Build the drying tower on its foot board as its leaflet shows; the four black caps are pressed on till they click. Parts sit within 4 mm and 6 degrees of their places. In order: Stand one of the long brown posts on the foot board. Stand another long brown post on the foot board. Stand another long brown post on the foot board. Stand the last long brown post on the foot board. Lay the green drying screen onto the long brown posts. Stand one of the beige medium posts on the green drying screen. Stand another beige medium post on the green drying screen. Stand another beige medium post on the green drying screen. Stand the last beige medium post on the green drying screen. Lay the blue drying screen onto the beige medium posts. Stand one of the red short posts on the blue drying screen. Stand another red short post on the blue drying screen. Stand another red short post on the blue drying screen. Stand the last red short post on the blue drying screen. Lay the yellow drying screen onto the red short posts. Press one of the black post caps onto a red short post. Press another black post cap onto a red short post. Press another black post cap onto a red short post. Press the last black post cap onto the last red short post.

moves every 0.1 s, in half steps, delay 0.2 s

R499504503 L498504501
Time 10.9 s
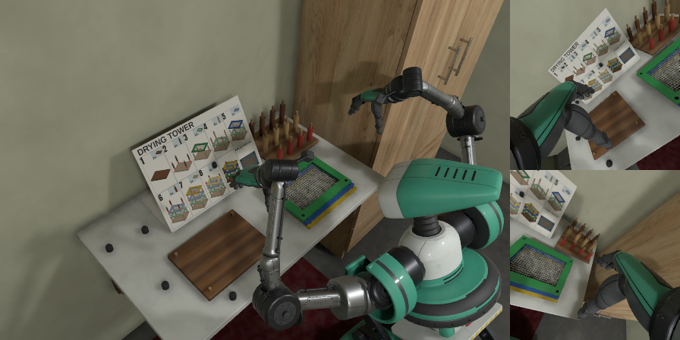C545 R592708517500600501441499581096t515488623i521606624m504606625r487607622l472604602e670711522 L508718446500600500559500419096t515512623i521394624m504394625r487393622l472396602e518740380

hold
Li501500500r500511501l500502501
Li502500500m501500500r500542494l502524507
Li502500500m502500500r502563467l506554496
Lr503549448l507560468
Lr502521458l504536455
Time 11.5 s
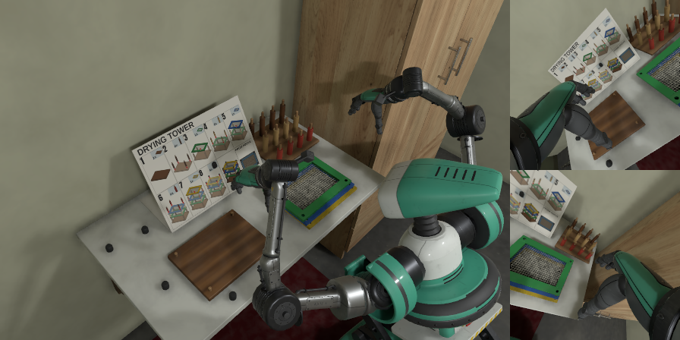C545 R592708517500600500441499581096t515488623i521606624m504606625r487607622l472604602e670712522 L508718446500600500559500419096t515512623i523395624m505394625r487425619l473413608e518740380

Ll501510466
Ll500500487
Lr500500498
Lr500500498l501500498
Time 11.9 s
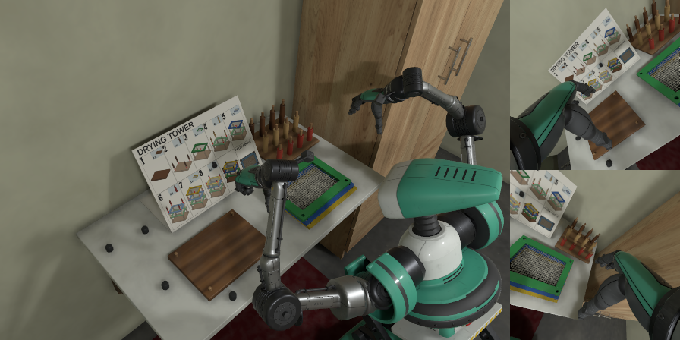C545 R592708517500600500441499581096t515488623i521606624m504606625r487607622l472604602e670712522 L508718446500600500559500419096t515512623i523394624m506394625r490461570l478462564e518740380

Ri501500500r500489501l500498501 Lr500500498
Ri502500500m501500500r500458494l502476507 Lr500500498
Rm502500500r502437467l506446496 Ll500499499
Rm502500500r503451448l507440468 Lr500499499
Ri501500500l505464455 Lr500499499l500499499
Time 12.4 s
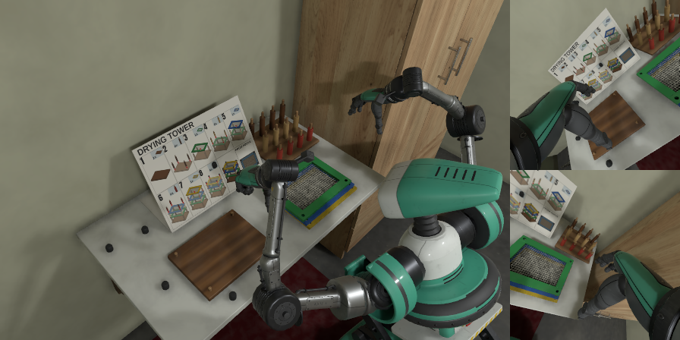C545 R592708517500600500441499581096t515488623i522605624m504606625r487588622l472596606e670712522 L508718446500600500559500419096t515512623i523394624m506394625r490461568l479462561e518740380

Rl501490466
Rl500501485
Rr500500498
R498498501r500501496l500501497 L499498503
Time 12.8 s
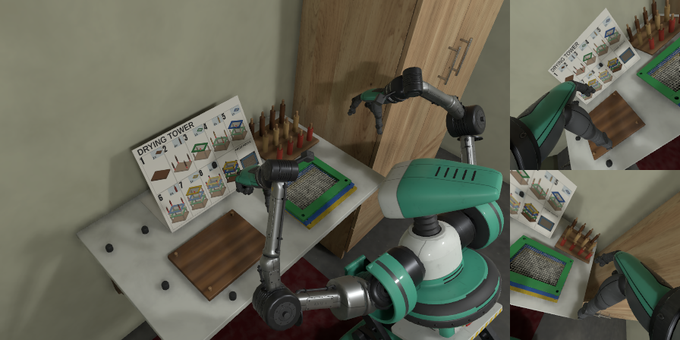C545 R592708517500600501441499581096t515488623i524605624m506606625r490539571l479538566e670712522 L508718446500600500559500419096t515512623i523394624m506394625r490460567l479461560e518740380

R500490500r500501496e506482491 L500490500e505486490
R501478497r500500498e507472489 L502480499e506476487
R501468497501500502500r500500499e510460486 L502470499501500502500e509466485
R501464497e512452485 L502464499e509460485
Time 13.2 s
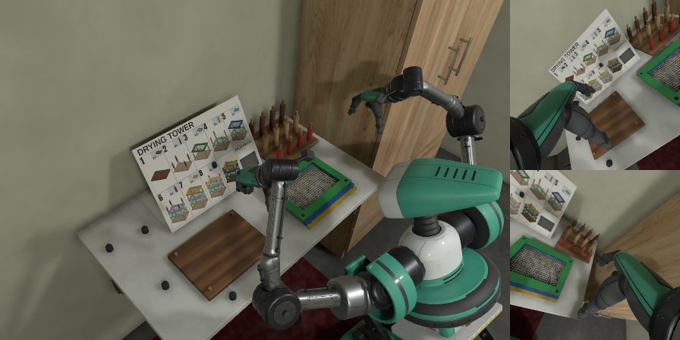C545 R592707517500600500441500581096t515488623i524605624m506606625r490540567l478539560e670711522 L508717446500600500559500419096t515512623i523394624m506394625r490460567l479461560e518739380

R500458500e514444484 L500456500e510452486
R498450501e513438480 L498450501e510444486
R498444501e511436477 L498446501500500500500e511442491
R498452501e515440479 L499452503e510448486
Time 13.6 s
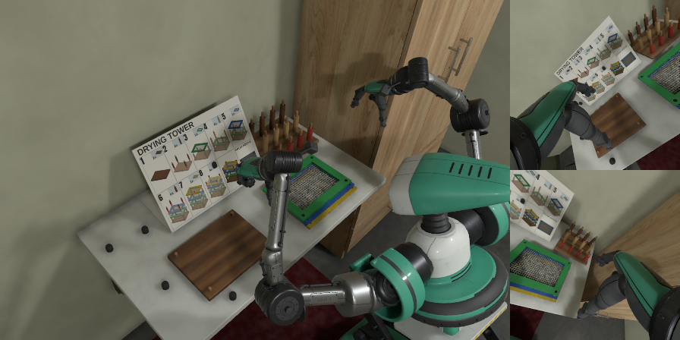C545 R593698515499600501441499581096t515488623i524605624m506606625r490540566l478539559e670703520 L509708445499600501559501419096t515512623i523394624m506394625r490460567l479461560e519731379

R498456504e516442481 L499456503e511448484
R498458504501500502500e519442481 L497458502e512450481
R497462502e519444481 L498460504e512452478
R497466502e518448484 L498464504e511454479
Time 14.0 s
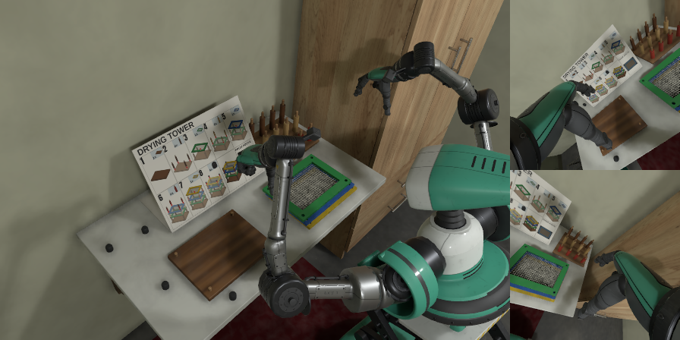C545 R593687515499600501441499581096t515488623i524605624m506606625r490540566l478539559e671692517 L509697444499600501559501419096t515512623i523394624m506394625r490460567l479461560e521720379

R498462504e516446483 L498462504e511454479
R498460504e517442482 L498462504e511452476
R498460504e519442481 L498460501e511450476
R497462502e517444482 L498460501e511452479
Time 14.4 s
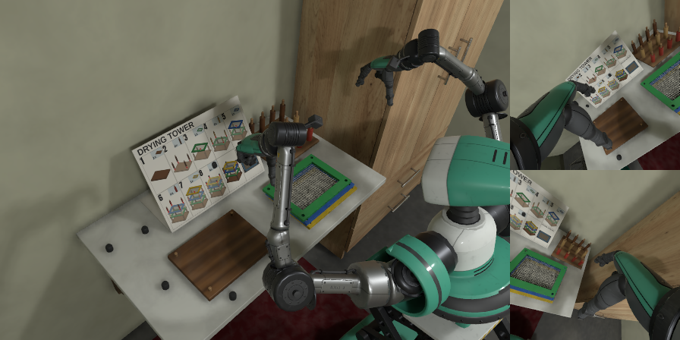C545 R593679515499600502441498581096t515488623i524605624m506606625r490540566l478539559e673683515 L509688444499600501559501419096t515512623i523394624m506394625r490460567l479461560e522710378

R497460502e514444482 L498458504e510452482
R496460505e516444481 L497460507e510454482
R496462505e516446483 L496462505e509456480
R498462504e516446483 L498462504e509454480
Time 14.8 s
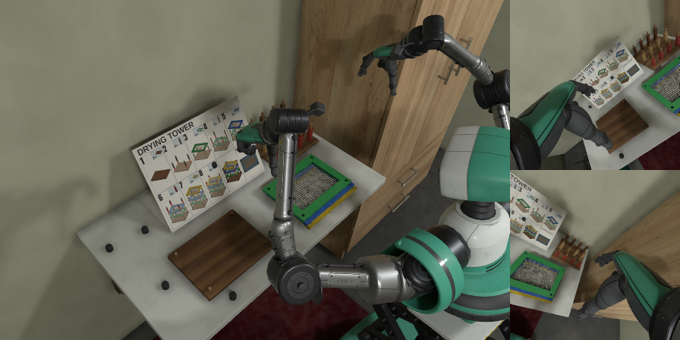C545 R593671515499600502441498581096t515488623i524605624m506606625r490540566l478539559e674673512 L509680444499600501559501419096t515512623i523394624m506394625r490460567l479461560e524700377

R497460502e516446483 L498460504e509454480
R498464504499500498500e517448485 L498464504e509458480
R496460505e516444483 L498460504e509454480
R496458505e518444484 L496458505e509452480
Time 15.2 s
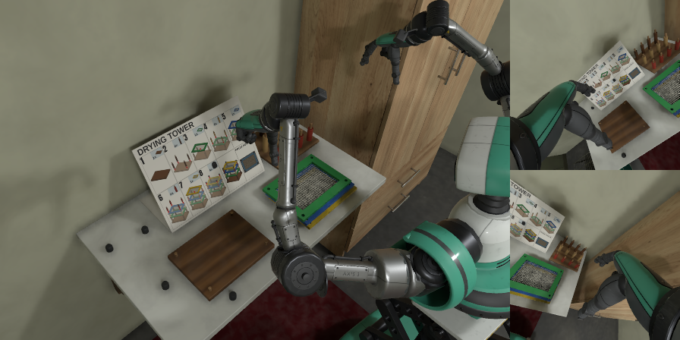C545 R593661515499600502441498581096t515488623i524605624m506606625r490540566l478539559e674664510 L509671445500600501559501419096t515512623i523394624m506394625r490460567l479461560e526691377

R496458505e518444484 L496456505e508452483
R496462505e518446487 L496462505e507454481
R496460505e517446485 L496460505e507454481
R495460503e517448485 L496460505e507456484
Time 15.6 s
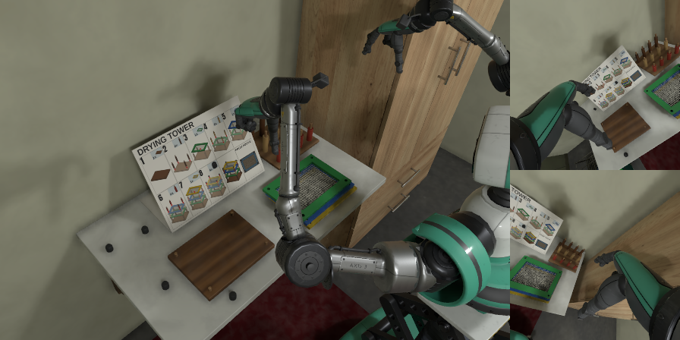C545 R593652516499600501441499581096t515488623i524605624m506606625r490540566l478539559e675654507 L509662445500600501559501419096t515512623i523394624m506394625r490460567l479461560e527681377

R495464503e516452488 L496464505e507460484
R494464506e517452489 L496464505e505460485
R495464508498500501500e518450491 L496464505e505460485
R496468505e521450492 L499468506499500498500e505462481
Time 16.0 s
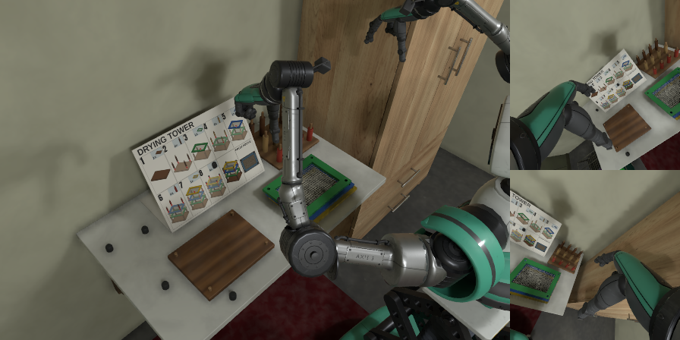C545 R592644516500600501441499581096t515488623i524605624m506606625r490540566l478539559e675645505 L509653445500600501559501419096t515512623i523394624m506394625r490460567l479461560e529673377

R496478505e520460495 L497476507e503470482
R496486505499500498500e518472496 L496486505e500484486
Le499496491
R494500506
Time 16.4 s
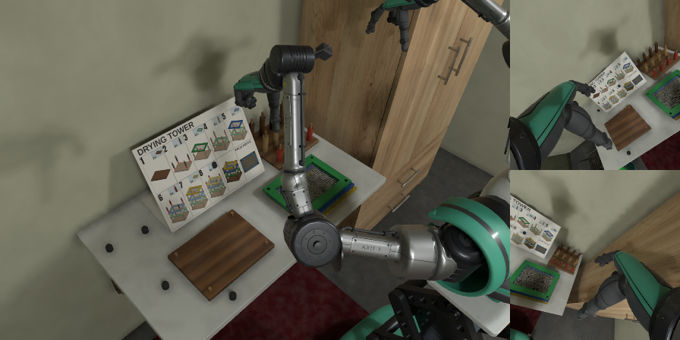C545 R592638516499600501441499581096t515488623i524605624m506606625r490540566l478539559e676637504 L509647445500600500559500419096t515512623i523394624m506394625r490460567l479461560e530666378

L496500505
hold
hold
hold
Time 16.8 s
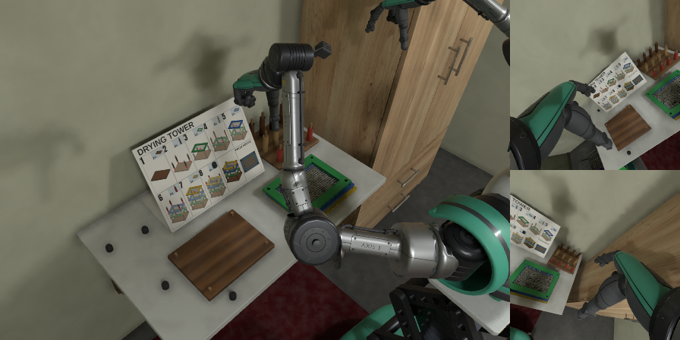C545 R592637517500600500441500581096t515488623i524605624m506606625r490540566l478539559e675636504 L508646446500600500559500419096t515512623i523394624m506394625r490460567l479461560e530666379

B502503501
B507510503
B514519506
B521528509
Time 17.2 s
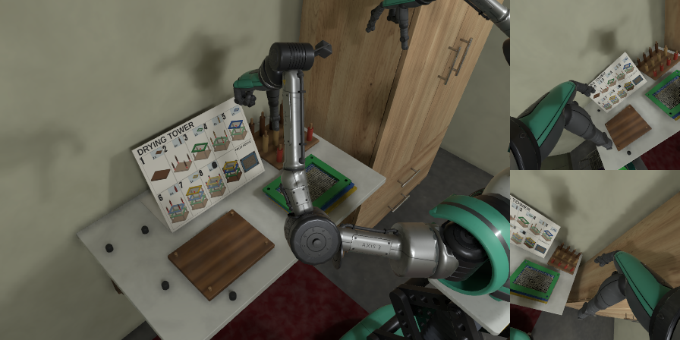C545 R592637517500600501441499581096t515488623i524605624m506606625r490540566l478539559e675636504 L508646445500600500559500419096t515512623i523394624m506394625r490460567l479461560e529666379

L482508504499500498500 B527537511
B532544513
B536549515
B539553517
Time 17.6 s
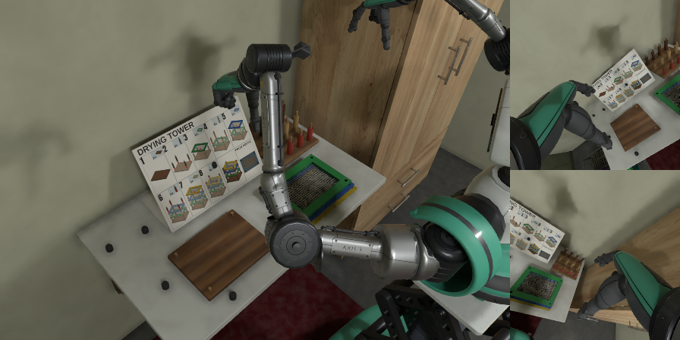C545 R576636515499600501439499579096t515488623i524605624m506606625r490540566l478539559e659636504 L494646442500600500561500421096t515512623i523394624m506394625r490460567l479461560e516666376

B541555518
B541556518
B540555517
B537552516
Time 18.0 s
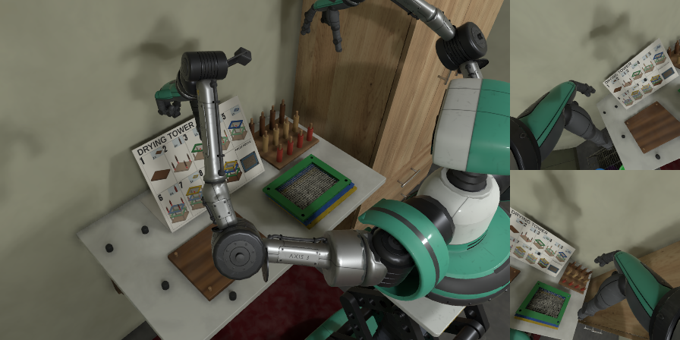C545 R548637512500600501436499577096t515488623i524605624m506606625r490540566l478539559e627636504 L469646435500600500564500423096t515512623i523394624m506394625r490460567l479461560e491666369

B534547514
B531543510
B526535509
B518525509
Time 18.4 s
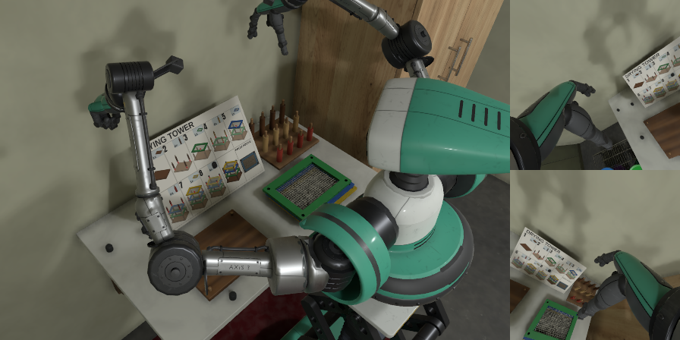C545 R513637506501600500432500573096t515488623i524605624m506606625r490540566l478539559e597636503 L438647426501600500568499427096t515512623i523394624m506394625r490460567l479461560e467666360

B510515506
hold
hold
hold
